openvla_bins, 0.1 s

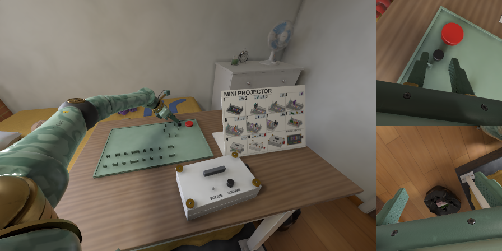R 528 310 87, 0 82 58, -100 -2 2, 110. L -75 -39 781, 58 43 69, 48 51 -72, 35. Base. Head 36 35. Camera 1284, 0 -82 -58

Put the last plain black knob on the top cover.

128 128 128 128 128 128 255 132 132 134 128 128 128 80 128 128 128 128 128
